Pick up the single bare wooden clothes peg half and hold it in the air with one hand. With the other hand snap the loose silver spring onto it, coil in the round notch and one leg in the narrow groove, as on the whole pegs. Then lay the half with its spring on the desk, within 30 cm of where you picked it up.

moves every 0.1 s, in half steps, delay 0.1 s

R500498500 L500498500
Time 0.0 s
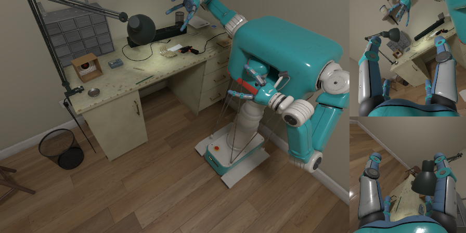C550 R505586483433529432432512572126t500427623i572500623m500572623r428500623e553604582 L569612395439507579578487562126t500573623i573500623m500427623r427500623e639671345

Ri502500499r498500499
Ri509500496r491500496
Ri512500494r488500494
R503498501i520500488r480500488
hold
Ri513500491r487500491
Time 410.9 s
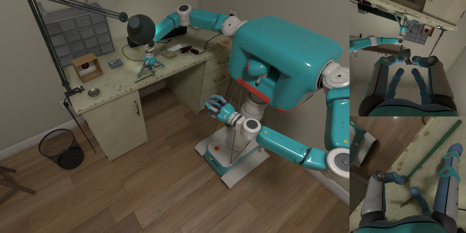C550 R462685508500600499446501584020t500483611i592500612m500517611r404500608e516613553 L542648401433506574467587463028t500521623i520500623m500479623r479500623e637637321

R509486512
R505494507
hold
hold
hold
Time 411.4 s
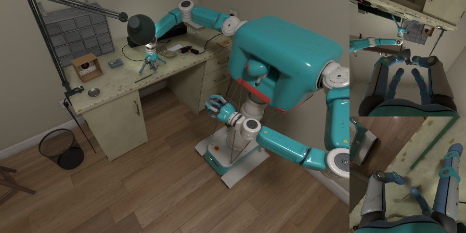C550 R464682511500600499446501584020t500483611i592500612m500517611r404500608e519610556 L542648401433506574467587463028t500521623i520500623m500479623r479500623e637637321

Rt500498502i503500497m500502502r501500501
Rt500486510i498500502m500514510r507500506
R500496500t500469514i489500507m500534515r515500511
Rt500453511i483500510m500549511r521500513
Rt500460504i483500509m500544503r518500511
Rt500472498r512500506
Rt500487497
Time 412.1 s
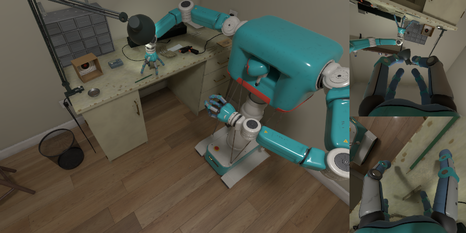C550 R464682511500600499446501584116t500436626i576500622m500565626r423500622e518610556 L542648401433506574467587463028t500521623i520500623m500479623r479500623e637637321

hold
Rm500502499r501500500
Rt500509499i491500500m500493499r508500499
R501498502500498500500t500512500i488500500m500489500r512500500
R501498504500496500500t500511499i489500499m500489499
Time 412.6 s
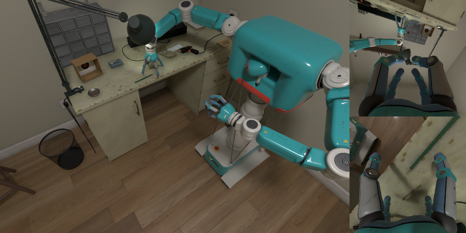C550 R464682511500600499446501584126t500429624i571500624m500571624r429500624e518610556 L542648401433506574467587463028t500521623i520500623m500479623r479500623e637637321

R502498506500494500500t500508499i490500499m500490499r510500499
R501498508500492500500t500507500i489500500m500489500r510500500
R502498510500488500500t500506500i488500500m500488500r511500499
R502496512500486500500t500505500i488500500m500488500r512500500
R502496512500486500500t500506500i488500500m500488500r512500500
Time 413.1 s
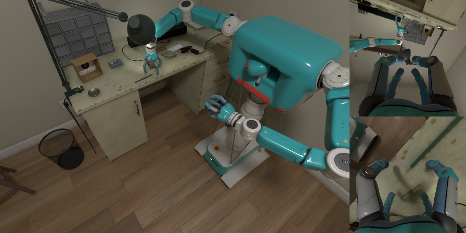C550 R464683512500600499440501580095t500444623i553500623m500553623r446500623e519610557 L542648401433506574467587463028t500521623i520500623m500479623r479500623e637637321

R501498515500484500500t500507500i488500500m500488500r512500500
R502500516500480500500t500508500i488500500m500488500r512500500
R502498518500478500500t500509500i488500500m500488500r512500500
R502498518500478500500t500509500i488500500m500488500r512500500
R502498518500478500500t500512500i488500500m500488500r512500500
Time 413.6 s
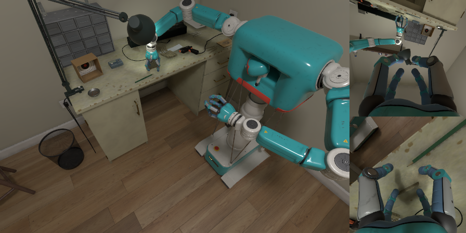C550 R465683517500600500425501567065t500456623i535500623m500535623r465500623e521608559 L542648401433506574467587463028t500521623i520500623m500479623r479500623e637637321

R501498519500478500500t500512500i495500500m500495500r505500500
R501498519500476500500t500512500i495500500m500494500r505500500
R503498520500476500500t500512500i497500500r504500500
R503498520500478500500t500502499i492500498m500493498r507500498
R502498518500478500500t500502500i498500500m500498500r503500500
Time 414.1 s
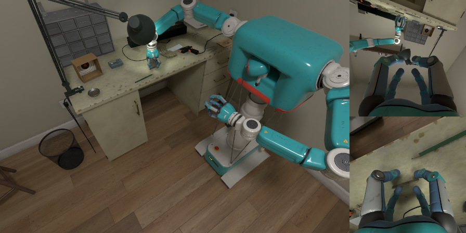C550 R465683522500600500413500549038t500473623i525500623m500525623r474500623e523606561 L542648401433506574467587463028t500521623i520500623m500479623r479500623e637637321

R500498517500478500500t500502499i497500499m500497499r503500499
R502498516500478500500t500506499i495500498m500494498r505500498
R502498516500480500500t500499500i501500500m500501500r500500501
R502498516500482500500t500502500i496500499m500496499r504500499
R501498515500484500500t500500501i504500501m500504501r497500501
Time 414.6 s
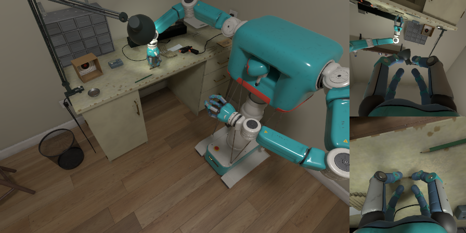C550 R465683526500600500405500532030t500476622i520500622m500520622r480500622e524605562 L542648401433506574467587463028t500521623i520500623m500479623r479500623e637637321

R502498512500486500500i503500501m500503501
R502498510500488500500
R501498508500490500500r498500501
R502498506500494500500
R501498504500496500500
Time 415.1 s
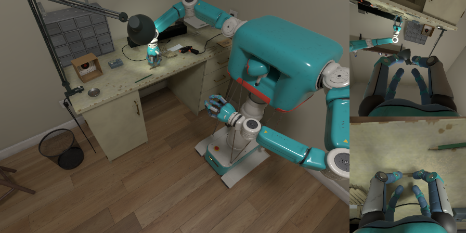C550 R465683529500600500402500519033t500476623i523500623m500523623r477500623e525604562 L542648401433506574467587463028t500521623i520500623m500479623r479500623e637637321

R501502502
R501512502
R503516501
R502514499
R502510499
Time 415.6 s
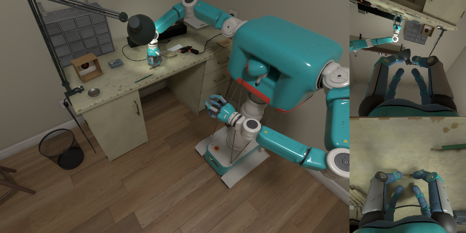C550 R466686530500600500402500517034t500476623i523500623m500523623r476500623e524605562 L542648401433506574467587463028t500521623i520500623m500479623r479500623e637637321

hold
R501498502
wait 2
R503498501t500502499i498500499m500497499r504500498
R504504500t500505498i494500498m500494498r508500497
R504508499t500501499i498500499m500498499r503500499
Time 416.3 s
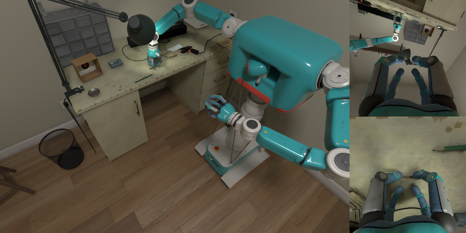C550 R466688530500600500402500517032t500477623i523500623m500522623r478500623e524606562 L542648401433506574467587463028t500521623i520500623m500479623r479500623e637637321

R502508499t500503499i495500498m500495498r505500498
R503506501t500502500m500497499r503500499
R503504501i497500499
R502504499t500498501i503500502m500504502r496500502
R500504500
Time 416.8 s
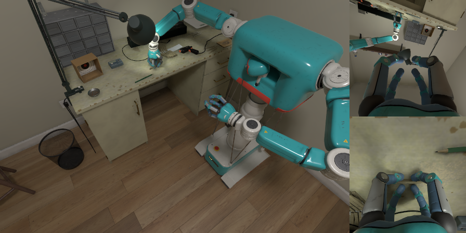C550 R466690529500600500402500517023t500481622i517500621m500517621r484500621e524607562 L542648401433506574467587463028t500521623i520500623m500479623r479500623e637637321

Rt500498501m500504502
R501502502t500499501i502500501
R501498502i502500501
Rm500502501
Ri502500501
Ri502500501
hold
Ri503500501
Rt500505500i497500501m500496501r504500501
Ri496500500m500496500
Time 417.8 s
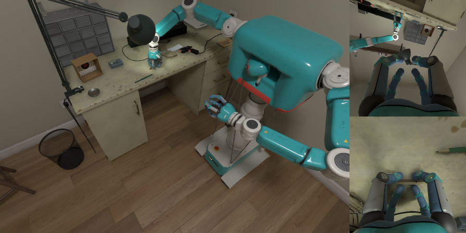C550 R466690529500600500402500517029t500478623i521500623m500521623r479500623e524607562 L542648401433506574467587463028t500521623i520500623m500479623r479500623e637637321

Rt500505500m500495500r505500500
R502500499t500505500i494500500m500494500r506500500
Rt500505500i495500500m500495500r506500500
Rt500505500i495500500m500495500r506500500
Rt500505500i495500500m500494500r506500500
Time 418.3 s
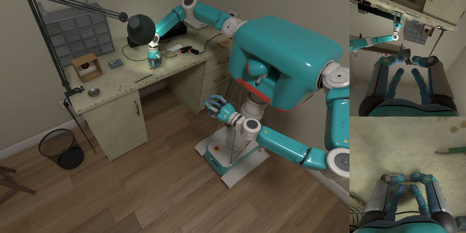C550 R466690529500600500402500517016t500486623i516500623m500515623r485500624e524607562 L542648401433506574467587463028t500521623i520500623m500479623r479500623e637637321

Rt500505500i495500500m500494500r506500500
Rt500500499i495500500m500494500r501500500
Rt500505497i494500496m500494496r508500495
Rt500510494i487500492m500487491r515500491
Rt500515492i481500487m500481487r521500486
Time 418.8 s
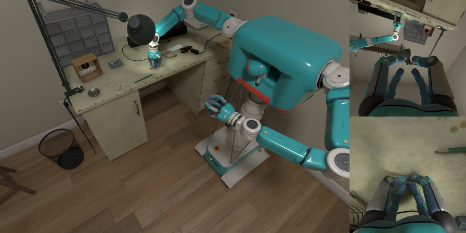C550 R466690529500600500402500517008t500489623i511500623m500511624r489500624e524607562 L542648401433506574467587463028t500521623i520500623m500479623r479500623e637637321

hold
Ri483500489r519500488
Rt500512493i483500490
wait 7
R501492502
R501486502
R500480500
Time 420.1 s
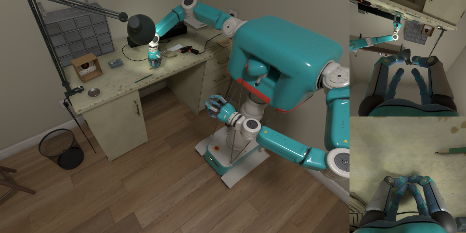C550 R466690529500600500402500517006t500491623i510500622m500510622r490500623e524607562 L542648401433506574467587463028t500521623i520500623m500479623r479500623e637637321

R502476499
R500480500
R500486500
hold
hold
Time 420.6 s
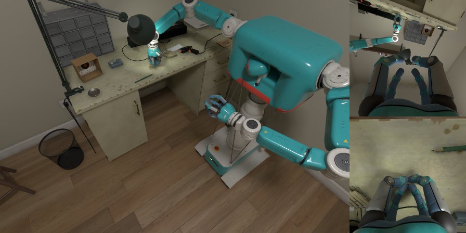C550 R466686529500600500402500517006t500491623i510500622m500510622r490500623e525605562 L542648401433506574467587463028t500521623i520500623m500479623r479500623e637637321

hold
hold
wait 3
R506490500496494501500
R515482499495488504500
R526470495494482507500
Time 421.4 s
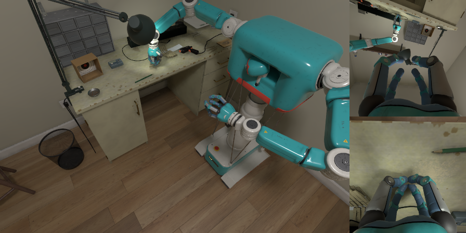C550 R467684529499600498401499513006t500491623i510500622m500510622r490500623e526602563 L542648401433506574467587463028t500521623i520500623m500479623r479500623e637637321

R536460487491474510500
R546452475488464513500
R556448462487458516500
R561450446487456517500
R560456431490456519500
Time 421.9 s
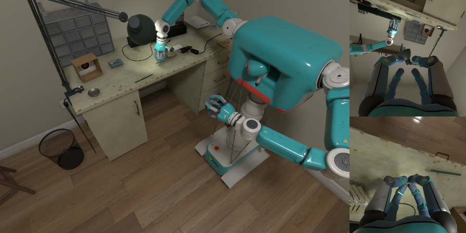C550 R480672520488598486403485480006t500491623i510500622m500510622r490500623e536582565 L542648401433506574467587463028t500521623i520500623m500479623r479500623e637637321

R557462417492458518500
R554468410494460517500
R553474406495462517500
R551478402495464517500
R550480398497466516500
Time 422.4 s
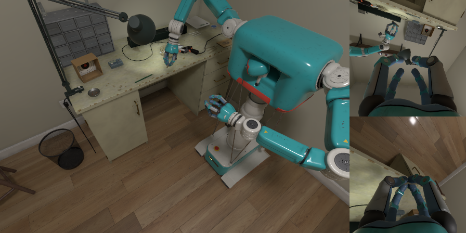C550 R495664494478594475421468447006t500491623i510500622m500510622r490500623e537579564 L542648401433506574467587463028t500521623i520500623m500479623r479500623e637637321

R549482395498466518500
R546484394498468518500
R544484394500470517500t500513492i484499490m499483489r518499489e418632451
R545484392502470516500e415620419
R547484389504470516500
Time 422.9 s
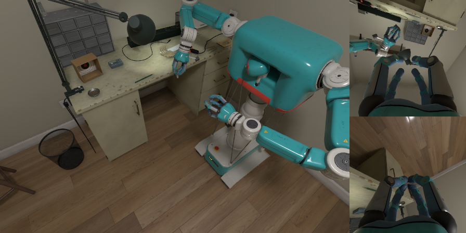C550 R507660464472590468447457427006t500491622i510500622m500510622r490500623e517610554 L542648401433506574467587463028t500521623i520500623m500479623r479500623e637636321

R547484389504470516500i484499490m499483489r518499489
R549482390504470516500i484499490m499483489r518499489
R550478394506470515500i484499490m499483489r518499489
R549476395506470515500i484499490m499483489r518499489
R548472399506470515500i484499490m499483489r518499489
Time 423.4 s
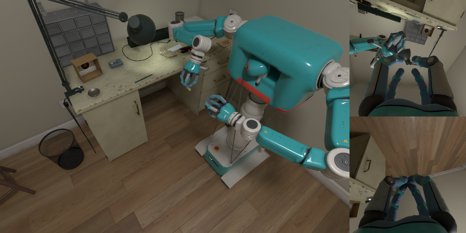C550 R519655434469588464476456413005t500491622i510500622m500510622r490500623e502624516 L542648401433506574467587463028t500521623i520500623m500479623r479500623e637636321

R548470410507472514500i484499490m499483489r518499489
R541470427507476512500i484499490m499483489r518499489
R533472445505480509500i484499490m499483489r518499489
R525478463504486505500i484499490m499483489r518499488
R517484477503492503500i484499490m499483489r518499488
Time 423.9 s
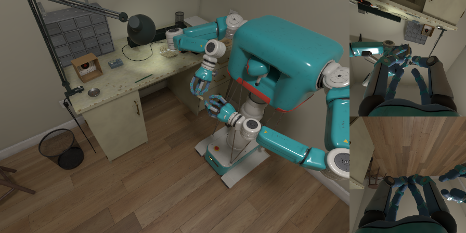C550 R529648416467587462499460408005t500491622i510500622m500510622r490500623e502621493 L542648401433506574467587463028t500521623i520500623m500479623r479500623e637637321

R509490490501496502500i484499490m499483489r518499489
Ri484499490m498483489r518499489
Ri484499490m498483489r518499489
Ri484499490m498483489r518499489
Ri484499490m498483489r518499489
Ri484498490m498483489r518499489
Ri484498490m498483489r518498489 L501498502t500498500i498500500m500502500r503500500
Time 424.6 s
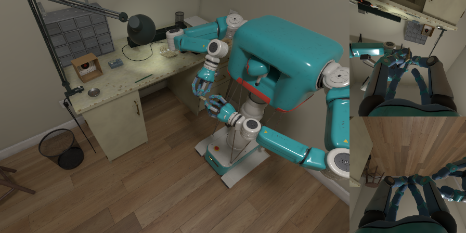C550 R530647414467587462502461408005t500491622i510500622m500510622r490500622e503619488 L542648401433506574467587463028t500521623i520500623m500479623r479500623e637637321

Ri484498490m498483489r518498489 L496498508t500494498i491500497m500508497r508500497
Ri484498490m498483489r518498489 L490498514500498500500t500498500i498500500m500502500r502500500
Ri484498490m498483489r518498489 L484500521499496498500t500493497i490500496m500510496r509500496
Ri484498490m498483489r518498489 L481500524501496497500t500502501i503500501m500498501r498500501
Ri484498490m498483489r518498489 L483500523501496497500
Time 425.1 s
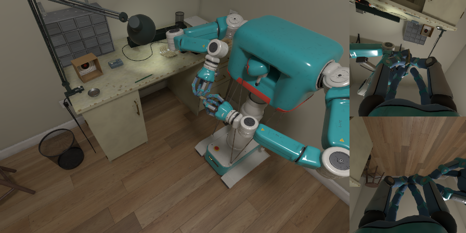C550 R530647414468587462501461408005t500491622i510500622m500510622r490500622e503619488 L538648405431506572469587463015t500515621i513500621m500486621r486500621e633637323

Ri484498490m498483489r518498489 L486500520m500495502
Ri484498490m498483489r518498489 L493498509500498500500
Ri484498490m498483490r518498489 Lr499500501
Ri484498490m498483490r518498489 L503498501
Ri484498490m498483489r518498489
Ri484498490m498483489r518498489
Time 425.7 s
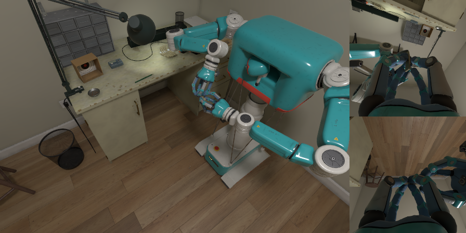C550 R530647414468587462502461408005t500491622i510500622m500510622r490500622e503619488 L536649407430506571470588463023t500519623i518500623m500482623r481500623e630637324

Ri484498490m498483489r518498489
Ri484498490m498483489r518498489 Lt500496500i496500500m500504500r504500500
Ri484498490m498483489r518498489 Lt500495500r505500500
Ri484498490m498483489r518498489 L501496502t500495500i495500500m500505500r505500500
Ri484498490m498483490r518498489 Lt500495500i495500500m500505500r506500500
Ri484498490m498483490r518498489 L501498502t500495500i495500500m500505500r506500500
Ri484498490m498483490r518498489 Lt500495500i495500500m500505500r506500500
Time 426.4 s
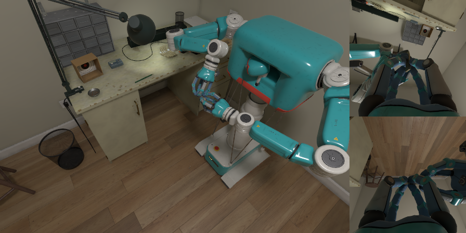C550 R530647414468587462502461408006t500491622i510500622m500510622r490500622e503619488 L536648407430506571470588463011t500512623i513500623m500487623r488500624e630637324

Ri484498490m498483489r518498489 Lt500495500i495500500m500505500r506500500
Ri484498490m498483489r518498489 Lt500500499i495500500r506500500
Ri484498490m498483489r518498489 Lt500500499i495500499m500500499r506500499
R502498499i484498490m498483490r518498489 Li494500500r501500499
Ri484498490m498483490r518498489 Lt500491496i490500494m500512493r512500493
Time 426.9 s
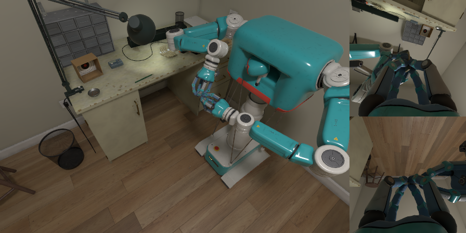C550 R530647414468587462502461408005t500491622i510500622m500510622r490500623e503619488 L536649407430506571470588463009t500511623i508500624m500489624r493500624e630637324

Ri484498491m498483490r518498490 Lt500478486i473500478m500531478r530500476
Rt499513492i484498491m498483490r518498490 Lt500470476i463500459m500540462r540500458
Rt499513492i484498491m498483490r518498489 Lt500475481i468500469m500534471r533500469
Rt499513492i484498491m498483490r518498489 Li469500471r533500470
Rt499513492i484498491m498483490r518498489 Lt500476482m500534472
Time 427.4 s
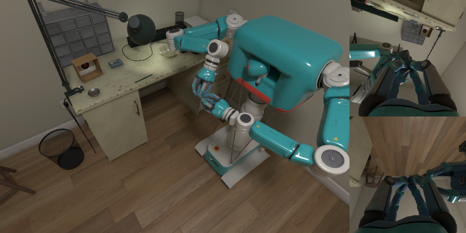C550 R530647414468587462501461408006t500491622i510500622m500510622r490500623e503619488 L536648407430506571470588463003t500508622i505500622m500491622r495500623e630638325

Rt499513492i484498491m498483490r518498489
Rt499513492i484498491m498483490r518498489
Ri484498490m498483489r518498488
Ri484498490m498483489r518498488 Lt500474480i467500468m500535468r534500467
Rt499513492i484498491m498483490r518498489 Lt500472477i465500463m500538463r537500461
Rt499513492i484498490m498483490r518498489 Lt500469473i462500457m500540457r539500455
Rt499513492i484498490m498483490r518498489 Lt500468471i462500454m500541454r540500452
Rt499513492i484498491m498483490r518498489
Rt499513492i484498491m498483490r518498489
Rt499513492i484498491m498483490r518498489
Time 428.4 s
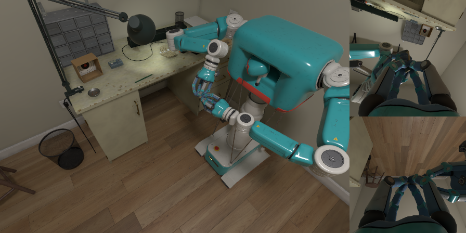C550 R530647414468587462501461408006t500491622i510500622m500510622r491500623e503619488 L536648407430506571470588463003t500508622i505500622m500492623r495500623e630638325

Rt499513492i484498491m498483490r518498489
Rt500510494i488498493m498487492r514498492
Rt500504498i496499498m499495498r505499498
Rt500499500i501500500m500501500r499500500
Rt500498500i502500500m500502500r498500500
Rt500497500i503500500m500503500r497500500
Rt500497499i503500499m500504499r496500499
Rt500494499i507500500m500508500r492500500
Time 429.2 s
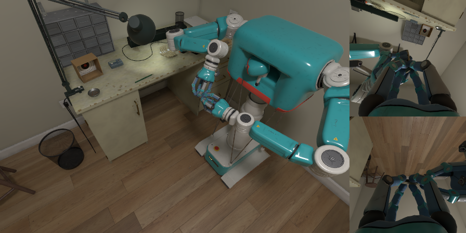C550 R530647414468587462501461408014t500486624i513500623m500513623r488500623e503619488 L536648407430506571470588463003t500508622i505500622m500491623r495500623e630638325

Rt500494499i508500500m500507500
Rt500495499i508500500
Ri503500500 Lt500473478i466500465m500538463r537500462
Rt500498500i500500501 Lt500477482i470500472m500534471r533500470
Rt500499500
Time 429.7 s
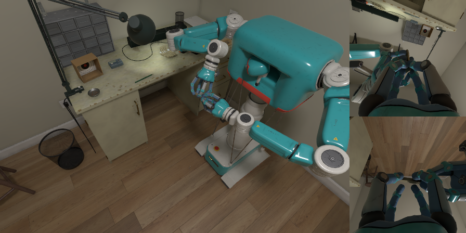C550 R530647414468587462501461408028t500478622i521500623m500520623r481500623e503619488 L536649407430506571470588463003t500508622i505500622m500491623r495500623e630638325

R501496502t500501500
R502492506t500502501i499500500e496484506
R502486510e493472511
R502478516e493464515
R503474520t500501500e495468515
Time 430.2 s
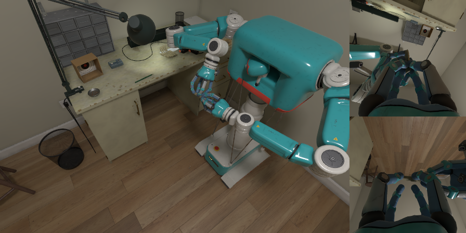C550 R530645415467587462501460408027t500479623i520500624m500520623r481500623e502616489 L536649407430506571470588463003t500508622i505500622m500491623r495500623e630638324

R502474518
R501478515
hold
R501494504
hold
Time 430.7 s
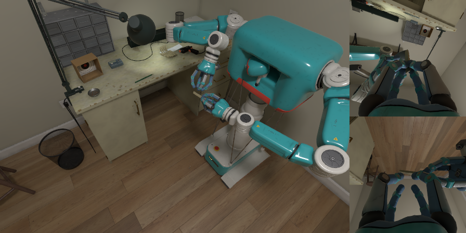C550 R530641419468587462502461408027t500480623i520500624m500520623r481500623e501611492 L536649407430506571470588463003t500508622i505500622m500491623r495500623e630637324

R503498501 Lm500535469
Rm500500501r499500500
Rt500493502i511500503m500507503r489500503
Rt500476505i537500504m500524505r465500504
Rt500460503i558500496m500542503r445500498
Rt500458499i558500488m500545498r439500487
Rt500468495i546500481m500534495r457500486
Ri526500485m500518495
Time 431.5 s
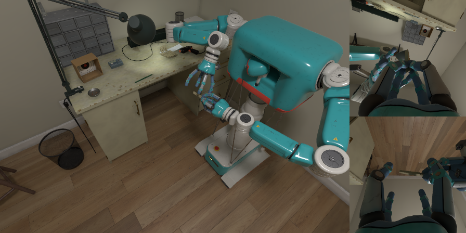C550 R531641419468587462502461408097t500445628i569500625m500555628r433500625e501611492 L536649407430506571470588463003t500508622i505500622m500491623r495500623e630638324

Ri515500490r489500493
Rr491500493 Lt500477482i470500472
Rt500504500m500497499r493500494 L500498500
R498500494500498500500t500512500m500489500 L498504494
R495506487502494499500t500512500m500489500 L497514486501502497500
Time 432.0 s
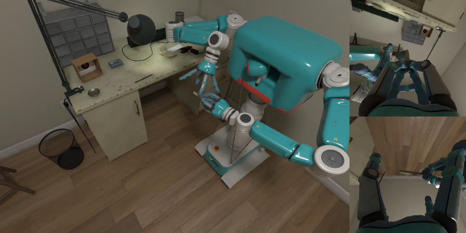C550 R531641419468587462502461408126t500428623i595500609m500571623r406500610e501611492 L536649407430506571470588463003t500508622i505500622m500491623r495500623e630638324

R494514477501492497500t500510499m500489499 L493528475503504497500
R488520468500490496500t500507499m500490499 L490540461504504494500
R483526459501486497500t500505500m500489500 L492554450506504493500
R480534456501484497500t500505500m500488500 L498564441508504493500
R478542457501484497500t500505500m500487499 L505570438510504492500
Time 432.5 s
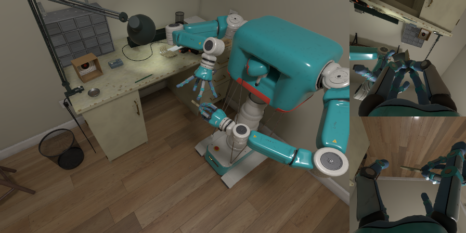C550 R527646411473588461509462408097t500444623i595500610m500554623r406500611e502614491 L534658399433507574472590466003t500508622i505500622m500491623r495500623e633643326

R474546458499484498500t500507500m500488497 L511572436510506492500
R474550463500486500500t500508500m500488492 L521572437510506492500
R475552467503486501500t500508500m500486489 L530572436512504491500
R475558473505486502500t500508498m500488491 L539572439514502493500
R474562476505486502500t500507497m500489495 L548572440514502493500
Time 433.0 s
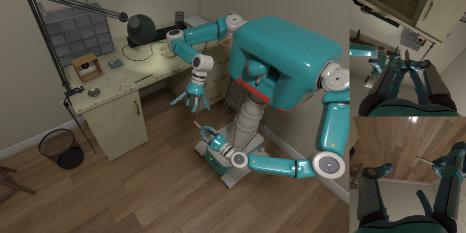C550 R520660400480589459521463410068t500454623i595500610m500535616r406500611e503622488 L537679381437505577479595477003t500508622i505500622m500491623r495500623e639653329

R475566479503486503500t500510493m500490498 L556568443515504494500
R477570483505486502500t500512490m500491499 L563568445515504494500
R479576491507486502500t500512491 L574568447515502494500t500477483r532499471
R483578494508484504500t500509495m500495500 L579564449515500494500
R487582499508484504500t500507498 L575552460516500496500
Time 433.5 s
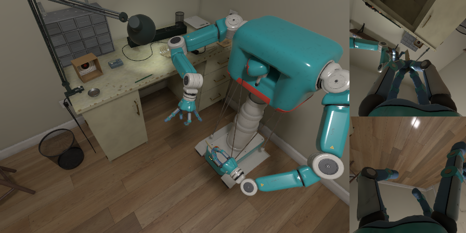C550 R513679395484591462534469411038t500469613i595500610m500521611r406500611e506630486 L553699365439498579485598491003t500508622i505500622m500491623r495500623e646661332

R488586502510484503500t500506499 L568540471514500497500
R491590510510484505500t500505500 L550526479510500498500
R496592512510482505500t500505500e516530490 L534516488506500498500
R501596519512482504500t500503499i501500499m500496498r498500498 L518506496
R506594523514482503500t500503500m500499500
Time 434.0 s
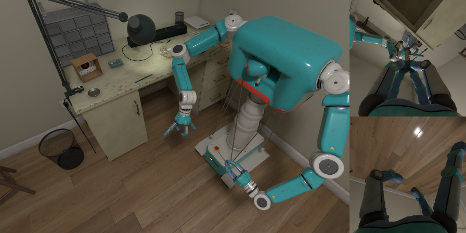C550 R510707396486594469551480416026t500479611i595500610m500518611r406500611e510641483 L569709356439491578488599502003t500508622i505500622m500491623r495500623e652665336

R513600529515480501500t500501499m500496499 L501498502
R518598532515478501500t500505497i499500500m500493496r499500499
R525600538515476501500t500501500i502500498m500501500r498500498
R530598542517476500500i503500497m500503501
R539598548516476498500t500499502i503500497r497500497
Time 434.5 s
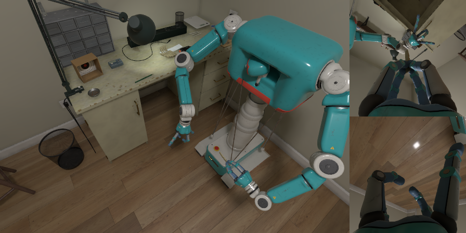C550 R514733404490597479566491425016t500483609i593500612m500513609r408500612e516651481 L570710356439491578488599502003t500508622i505500622m500491623r495500623e652665336

R546596549516474498500i503500497
R552594555518472496500i503500497
R557588556516472496500r494500495
R555576552513474495500e538534492
R550562543513476495500r497500497
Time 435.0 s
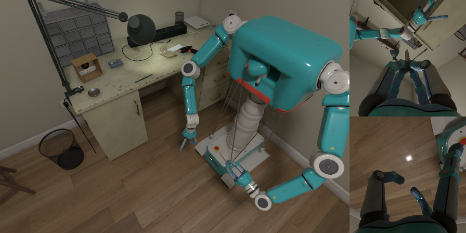C550 R528763420497600495584500446022t500482611i593500612m500517611r407500611e529665479 L569710356439491578488599502003t500508622i505500622m500491623r495500623e652665336

R538540533509482497500r498500498
R527526522505490496500 Li470499472m499535468r532499471
R513512512504496499500r497500497
hold
R498496501500500500500
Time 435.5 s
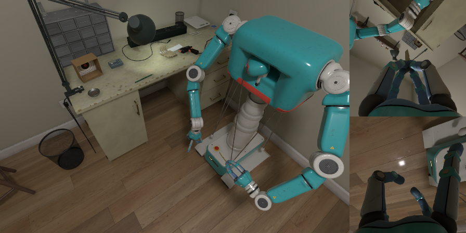C550 R536771426500600501590500456022t500482611i593500612m500517611r406500610e533668479 L569710356439491579488599502003t500508622i505500622m500491623r495500623e652665336

hold
R500496500
hold
R500502500 L502502499
R501508502e502516506 L502510499e501516502
R503516501e500530511 L501516502e504526500
